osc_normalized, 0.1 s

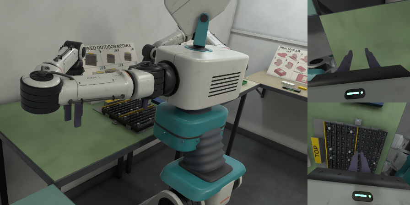R 346 -26 60, 0 0 -100, -99 -14 0, 8. L 300 360 91, 0 0 -100, 99 14 0, 50. Base. Camera -501 755 551, 66 -65 -38, -66 -74 13

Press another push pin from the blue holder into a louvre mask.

[0.001, -0.001, -0.013, 0.000, 0.000, 0.000, 1.00, 0.000, 0.000, 0.000, 0.000, 0.000, 0.000, 0.22, 0.000, 0.000, 0.000]
